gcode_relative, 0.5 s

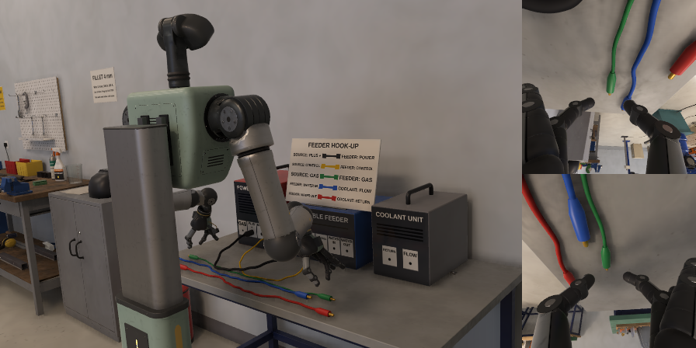R 402 -206 69, 2 -42 -91, 100 2 1, 41, tips 0 -30 145, 23 103 129, 0 29 146, -23 95 135. L 427 480 73, -2 43 -90, -100 -3 1, 42, tips 0 31 145, 23 -100 131, 0 -29 147, -23 -102 129. Base. Camera -848 -1181 680, 71 69 -16, 69 -72 -7

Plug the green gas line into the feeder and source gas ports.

T1 G91 G1 X-0.3 Y-0.8 Z-3.6 A-0.1 B0.1 C-0.8 S41.8
T2 G91 G1 X-1.1 Y0.5 Z-3.4 A-0.1 B0.0 C0.5 S42.5
